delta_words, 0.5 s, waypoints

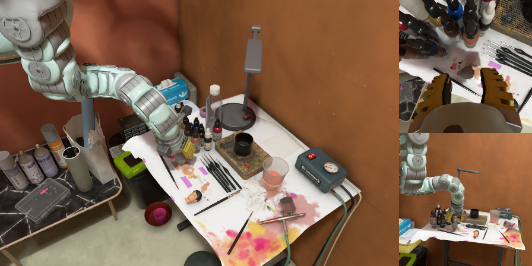R -63 643 600, 15 93 33, 91 0 -41, 52. Camera 1406, 0 69 72, 100 0 0

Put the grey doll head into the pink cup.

R right 4 down 38 away 10 tipaway 0 close 1
